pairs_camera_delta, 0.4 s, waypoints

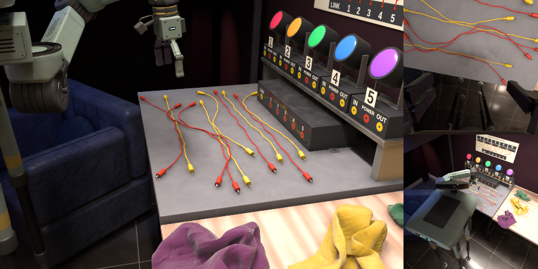R -83 -178 1021, 7 88 46, 40 40 -82, 120. Base. Camera 516, 0 -90 -44

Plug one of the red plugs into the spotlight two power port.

position x=+0 y=+0 z=+0 | base forward=+102 left=+28 turn_left=+11.7
